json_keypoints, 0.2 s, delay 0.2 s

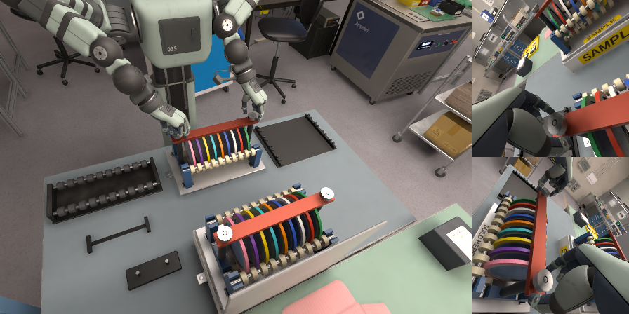R 481 -126 188, 0 0 -100, 53 85 0, 25, tips 13 13 104, 13 65 105, 6 36 62, -8 33 56. L 480 127 188, 0 -1 -100, -88 -47 0, 25, tips 12 -13 104, 13 -65 105, 6 -37 62, -8 -34 55. Base. Camera 1009 -222 734, -55 32 -77, 41 91 9
{"right": {"points": [481.1, -126.2, 307.8, 468.7, -145.4, 187.9, 492.5, -107.5, 187.7], "thumb": [12.5, 13.3, 104.4], "index": [12.6, 64.9, 105.4], "middle": [5.5, 36.5, 62.3], "ring": [-8.1, 33.5, 55.5]}, "left": {"points": [479.5, 127.5, 307.9, 459.8, 116.3, 187.9, 499.6, 137.4, 187.9], "thumb": [12.1, -13.4, 104.4], "index": [12.6, -65.4, 105.4], "middle": [5.5, -36.6, 62.3], "ring": [-8.2, -33.5, 55.5]}, "base": [0.0, 0.0, 0.000]}

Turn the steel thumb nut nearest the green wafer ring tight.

{"right": {"points": [479.9, -127.9, 307.9, 467.3, -147.3, 188.0, 491.4, -109.0, 187.8], "thumb": [12.6, 12.9, 104.6], "index": [12.6, 64.7, 105.4], "middle": [5.5, 36.4, 62.9], "ring": [-7.9, 33.3, 55.0]}, "left": {"points": [477.0, 125.9, 308.1, 457.5, 115.0, 188.1, 497.1, 136.0, 188.1], "thumb": [12.2, -13.4, 104.4], "index": [12.7, -65.8, 105.3], "middle": [5.5, -36.6, 62.4], "ring": [-8.2, -33.5, 54.9]}, "base": [0.0, 0.1, 0.000]}
